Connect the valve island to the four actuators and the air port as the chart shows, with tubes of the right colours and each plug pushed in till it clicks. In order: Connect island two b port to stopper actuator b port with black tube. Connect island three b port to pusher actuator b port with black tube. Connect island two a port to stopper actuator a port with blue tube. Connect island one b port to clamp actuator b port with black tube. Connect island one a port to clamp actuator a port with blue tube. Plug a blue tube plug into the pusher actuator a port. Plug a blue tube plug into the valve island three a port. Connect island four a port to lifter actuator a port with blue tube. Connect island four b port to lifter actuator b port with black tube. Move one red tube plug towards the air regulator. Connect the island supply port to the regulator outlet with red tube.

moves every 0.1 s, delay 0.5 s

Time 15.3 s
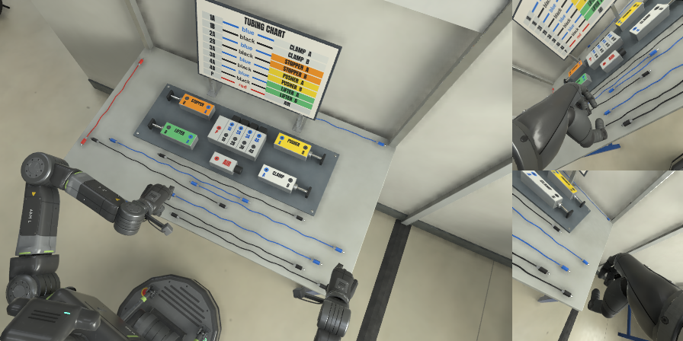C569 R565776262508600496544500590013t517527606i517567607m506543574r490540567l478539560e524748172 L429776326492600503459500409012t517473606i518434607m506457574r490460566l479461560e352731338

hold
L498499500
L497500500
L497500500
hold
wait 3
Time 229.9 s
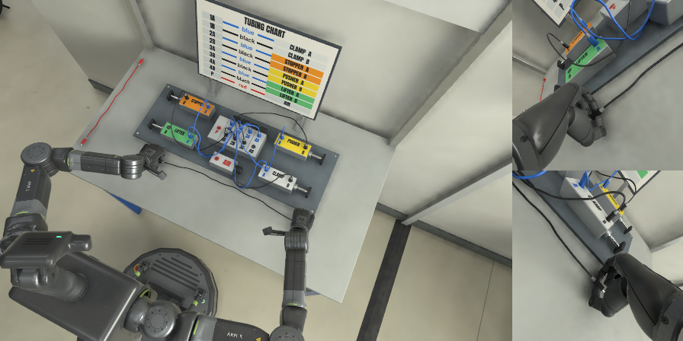C569 R544816318509600499525499597005t518532607i519559608m506543574r490540566l479539559e523745221 L409816380493600504464501407004t517468607i518441608m507457574r490460566l479461560e323765360

Rt500503499i501496499m500500497r500500497l500500498 Li500504499m500500497r500500497l500500498
R499501499499499500500m500500497l500500498 Lt500498499m500500497r500500497l500500498
R500501499499495500500 L498500498m500500497l500500498e500496501
R501500500499489500500m500501498r500501498l500501499 L497500496
R502501500500486500500 L497500495m500499498r500499498l500499498
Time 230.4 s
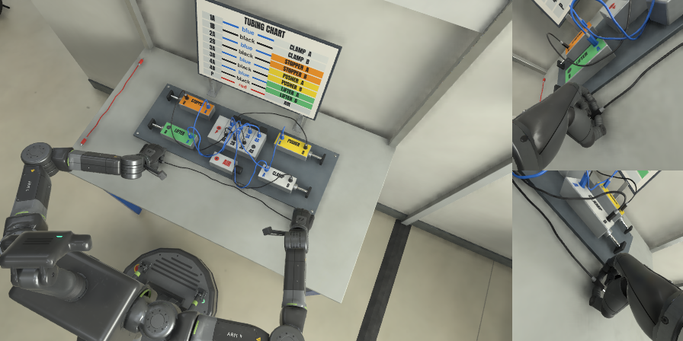C569 R544816318509600498525499597003t518533606i518558607m507543569r490540562l479540556e523745221 L409816380492600504464501407002t518466605i519442607m507457570r490460562l479461557e323765360

R503501501500486499500 L497501495500500501500
R502501500498491493500i500496499m500500499r500501499l500501499 L498501496501500507500
R500501500496496486500 L499500498503500514500r499498499
R499500500496499483500 L500500499504500518500
R499500500496500481500r499501499e501497503 L500500500504501519500
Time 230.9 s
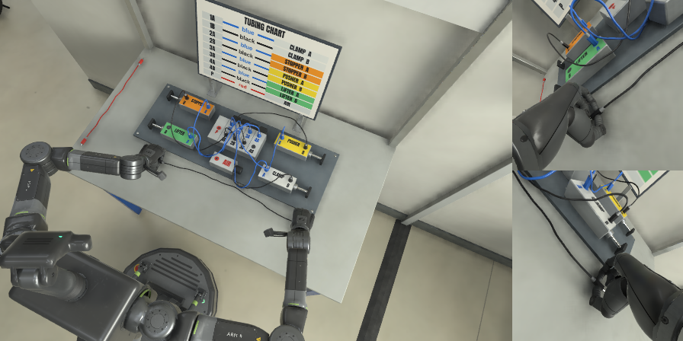C569 R545816318509600499515500599003t517533606i519558607m507544565r490540559l479540553e523745221 L408816379492600504463501407002t518466606i518442607m507457566r490460559l479460554e323764360

R499500499496500481500 L500500500504501520500
R499500500496500481500 L500500500504501520500
R499501500496499481500 L500500500504501520500e532491502
R499501500496499480500 L499500500504501519500
R499501499496499480500 L499501499504501519500e531490499
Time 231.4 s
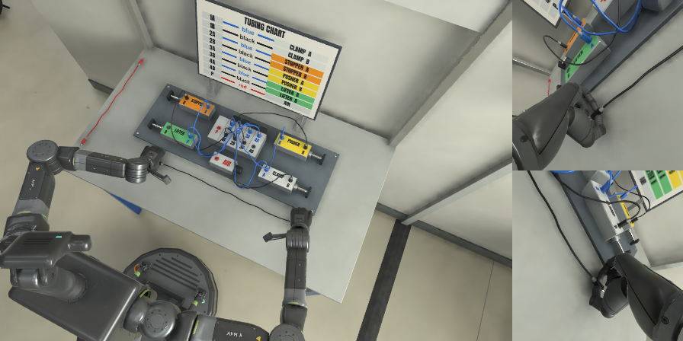C569 R546816318528596496504503600003t517533606i519557607m507544564r490541558l478541552e523745222 L407816378474596508464498407002t518466606i518442607m507456565r490458557l478459552e334763363

R499501499496499481500 L500501499504501519500e532487499
R499501499497499481500 L499501499505502519500e533484498
R499502499498499481500 L499501499506502518500e532486496
R499501500500499487500 L498501500504501512500
hold
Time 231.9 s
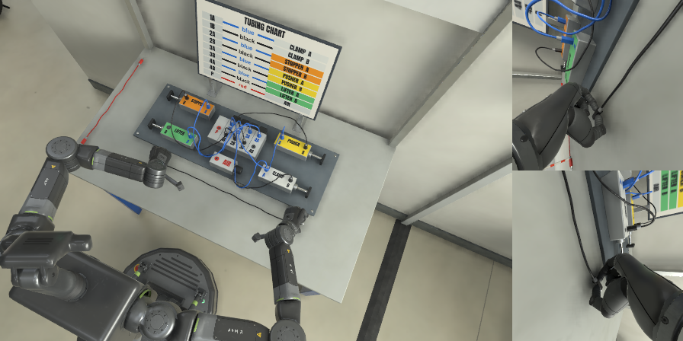C569 R547815318558581491504508600003t518533607i519557607m507544564r490542557l478541552e524746225 L407815379444581516463492407002t518466606i518442607m507456565r490458557l478459552e350759363

hold
hold
hold
hold
hold
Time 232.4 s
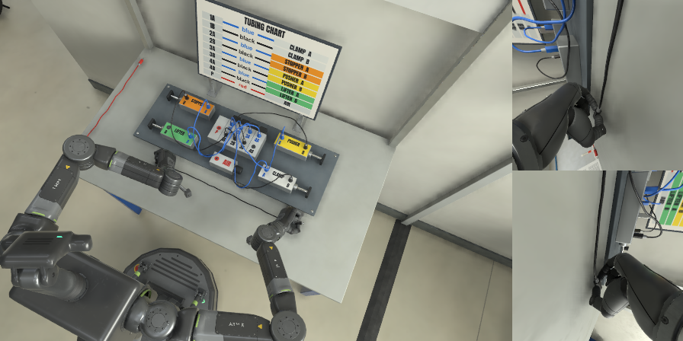C569 R547814318578562491504510599003t518533607i519557607m507544564r490542557l478541552e524748229 L406814379425562523464490407002t518466606i518442607m507456565r490458557l478459552e362753362

hold
Rt500505497i501495499m500500501r500500501 Lt499496498i501506498r500500501
Rt501512493i502490495l501499501 Lt500490495i502511494m500500501
Rt501513492i502488494 Lt501483491i503517490
R500501499t501515492i502487493 Lt502482490i504518489m500500499r500500499
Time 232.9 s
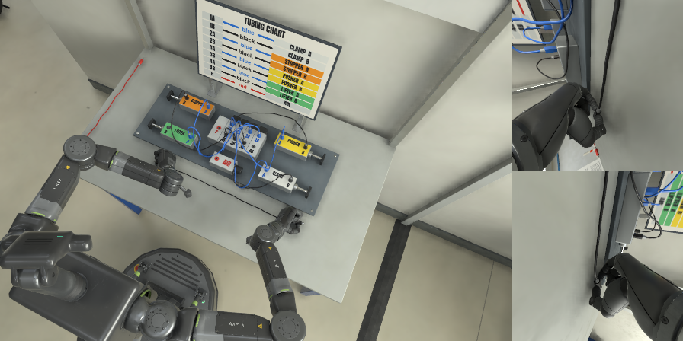C569 R547814318578562491504510599003t518533607i519557607m507544564r490542557l478541552e524748229 L406814378425562523464490407002t518466606i518442607m507456565r490458557l478459552e362753362

Lt502481489l500499499
Ri502486493 Lm500499498r500499498
Rt502515492
hold
Rt502516491i502485491m500500499r500501499l500501499
hold
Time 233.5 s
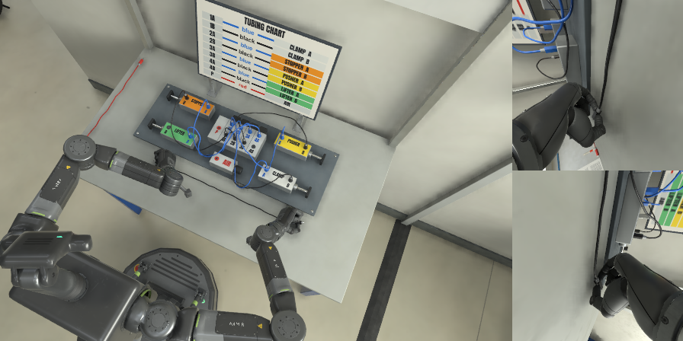C569 R547814318579561491504509599001t518535606i521557607m507544565r490542558l479541553e524747229 L406814379425562523464490407001t518466606i519443607m507456565r490458558l478459552e362753362

Rt502517490i503484490
hold
hold
R499499499499500501500m500501499r500501499l500500499 L499498500500500499500t502484491i504516490m500500499l500500499e500494501
R498495500499501502500t502516491i503485491 L500496500499500498500e500490501
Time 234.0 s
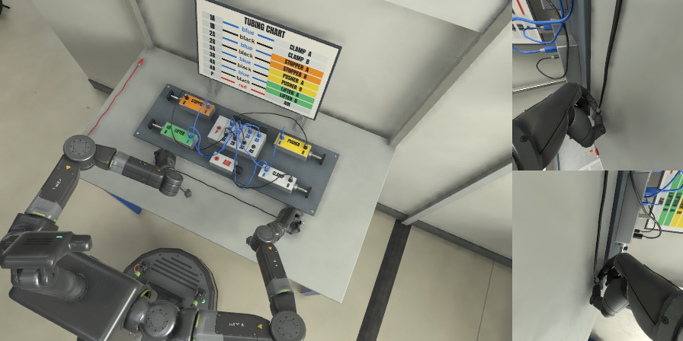C569 R547814318578562491504510599001t518535606i519557607m507544565r490542558l478541552e524748229 L406814379425562523464490407001t518465606i519443607m507455563r490457556l478458551e362753362

R496489501501502505500 L501490500498500496500t501485492i503515491e498484502
R493482503503502508500t502515492i503486492m500500499r500500499 L502485499497499493500t500490495i502511494r500500499e495478503
R490478505504504510500t501510495i502490495 L503480499496500490500t500494498i502507497m500500499e492474503
R489476509506506510500t500506497i501494497m500500499r500500499l500501499 L504478501495501489500i501507496e486477503
R487476514509509510500 L504477504493502488500
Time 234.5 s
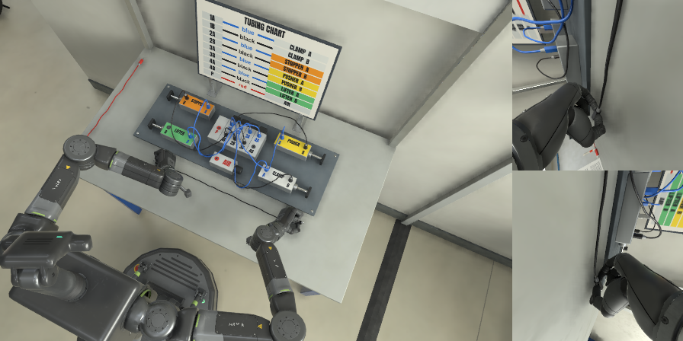C569 R547814318578562490504511599001t518535606i519556607m507545564r490543557l478542551e524747228 L406814379425562523463490407001t518465606i519443607m507455563r490457556l478458551e362751362

R486477516511511511500 L504478506491503487500i501507496m500500501
R486477517511511510500l501500500 L504477507491504487500
R485477518511511510500 L504476507491505487500
R485478517511511510500 L504477506491504487500
R486477517512512510500 L504477507491504486500
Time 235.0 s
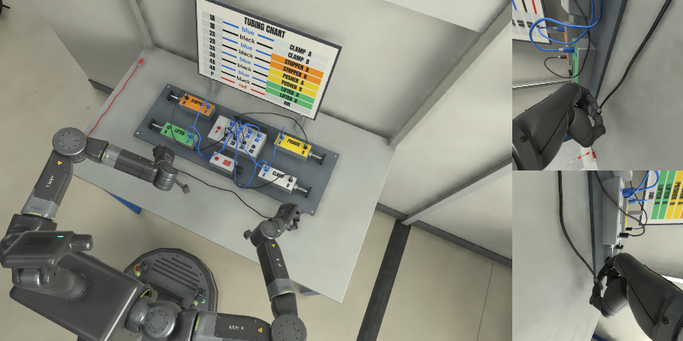C569 R543805321566574490510504599002t518534606i519556608m507545562r490543556l478542550e524744228 L409806379435574519461489409002t518466607i518443608m507455562r490457555l478458550e355740364

R486477517512512510500 L504477507492504486500
R485477517511512510500 L504477507492504487500
R486478517511511510500 L503478508491504487500
R486480518512511510500 L503480509491505487500
R486484520512512510500e499495519 L501484511491505486500
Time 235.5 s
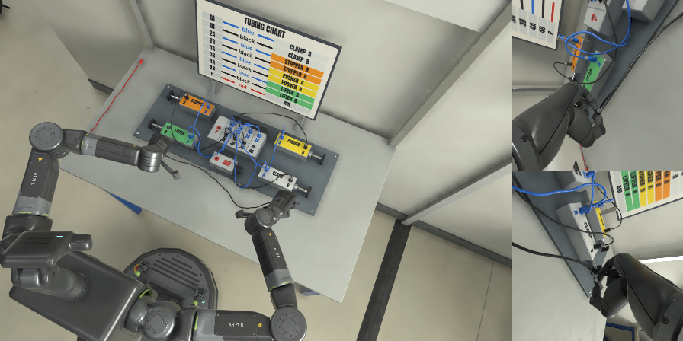C569 R535795330549587495531488594002t517534606i519557608m507545562r490543555l478542550e525743235 L412795382456589509452484414002t518466607i519443608m507455563r490457555l478458550e342737365

R485487522511512510500 L500487513491504486500
R486490524511511510500 L499490515491504487500t501492496i502508496
R486493526512511510500 L499493516491504487500
R487495527512511510500 L498495516492504487500i501508495
R487495527511511509500 L497495517492504487500
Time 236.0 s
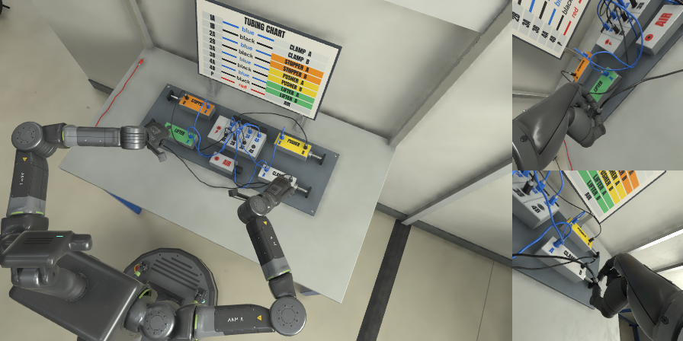C569 R527784340532595506553477582002t517534606i519557608m507545562r490543555l478542550e525741243 L416785386478597497441484421002t518466607i519443608m507455563r490457555l478458550e331737364

R486494527511512510500 L498494517491504486500
R486495526512512510500 L498495517491504486500
R487495526512511510500 L499495516491504487500
R487496526512511510500e491503525 L499495516492504487500
R486495526512511510500 L499495516492504486500
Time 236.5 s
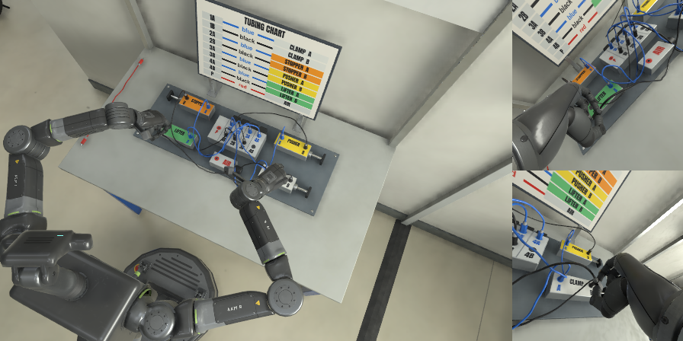C569 R520781354517596521573474563002t517534606i519557608m507545562r490543555l478542550e523742255 L417781394500598482432487428002t518466606i519444607m507455563r490457555l478458550e324743363

R486495526512511509500 L498496517491504486500
R486496526511512510500 L499496516491504486500
R486496526511512510500 L500496516492504487500
R486496526512511510500 L500499514491504487500
R487498525512510510500 L500503512490504488500
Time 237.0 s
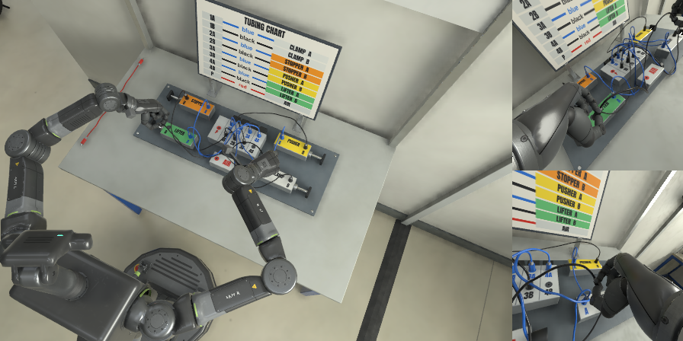C569 R513779369505592538588478541002t517534606i519557608m507545562r490543555l478542550e519744268 L417778402521591466424493435002t518466606i519444607m507455563r490457555l478458550e322749363

R489503521514508508500 L500510507490503489500
R491510516515506507500e493513508 L501516503489502489500t501491495i502508495
R495518510516504505500i501493496 L501522500488501490500
R498523506516502503500 L502525497488500492500
R499526503514500502500t501508496i502492495 L502525496491500494500
